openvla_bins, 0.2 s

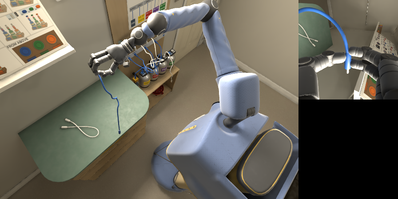R -253 -126 700, -79 60 11, -32 -24 -92, 6, tips 0 -17 157, 15 10 161, -15 15 159. Base. Camera 1950, 5 -48 -88

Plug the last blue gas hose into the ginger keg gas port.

128 128 128 128 128 128 0 128 128 128 128 128 128 128 128 128 129 97 128
